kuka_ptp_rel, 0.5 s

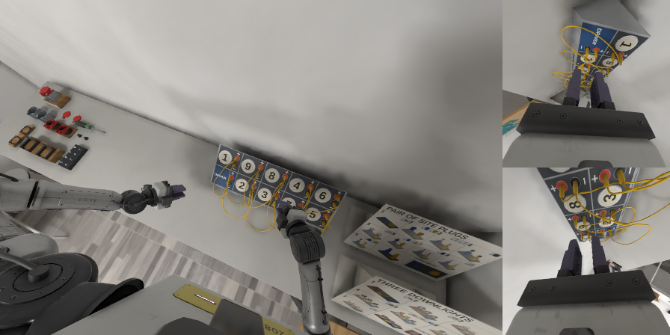R joints -16 9 -26 133 8 -67 -70, 339 -59 269, 59 44 -68, -77 3 -64, 20. L joints 35 83 -105 118 -79 -20 69, 271 354 198, 57 -50 -65, 75 0 66, 20. Torso joints 590. Base. Head 20 69. Camera 212 19 913, 34 12 -93, 34 -94 0

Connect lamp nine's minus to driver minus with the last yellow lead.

END
